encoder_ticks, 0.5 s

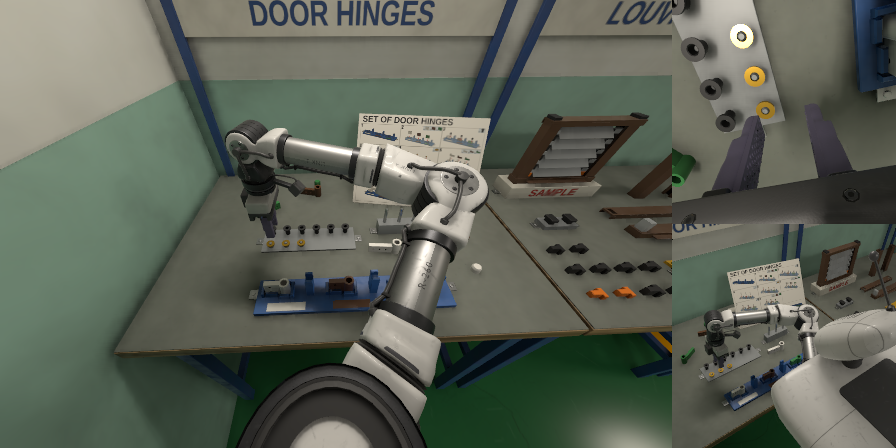R joints 39 105 -80 110 -72 94 -17, 667 143 115, 0 1 -100, -100 0 0, 34. Torso joints 573. Base. Camera 252 -4 519, 72 -3 -69, -4 -100 0
2494,3240,1141,3303,1223,3113,1858,34,573,0,0,2048

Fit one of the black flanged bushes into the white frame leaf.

2399,3209,1066,3139,1159,3095,1774,34,573,0,0,2048
